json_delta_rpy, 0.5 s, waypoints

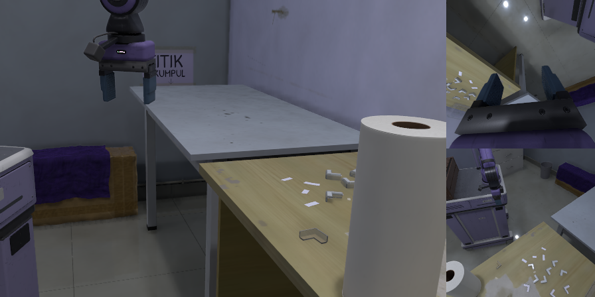R 271 -530 1090, 5 0 -100, 8 100 0, 72. Camera -603 -818 1243, 96 11 -27, 12 -99 3

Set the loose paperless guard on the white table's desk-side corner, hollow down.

{"arm": {"position": {"x": -41.8, "y": -176.7, "z": -65.0}, "rotation": {"roll": -1.5, "pitch": -16.5, "yaw": -25.8}}}
